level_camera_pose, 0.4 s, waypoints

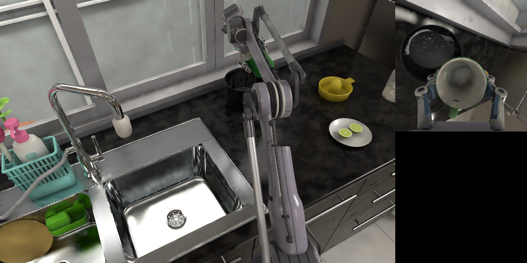R 173 568 904, 40 86 33, 67 -52 53, 77. Camera 1616, -4 71 70, 100 6 0
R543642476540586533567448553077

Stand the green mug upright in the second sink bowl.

R540641471514593535579468552068
